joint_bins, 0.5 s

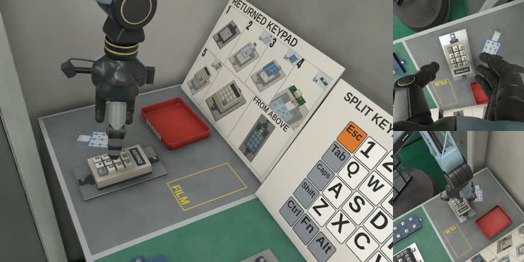R joints -18 31 -26 113 -157 -49 114, 624 -6 125, -12 8 -99, 72 69 -3, 88, tips 0 -57 176, 30 54 178, 0 54 178, -30 54 178. Torso joints 473. Camera 178 -491 661, 65 42 -64, 57 -82 5

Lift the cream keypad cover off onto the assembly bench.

104 130 108 145 142 161 67 148 128 128 128 128 128 128 128 128 128 128 128 128 128
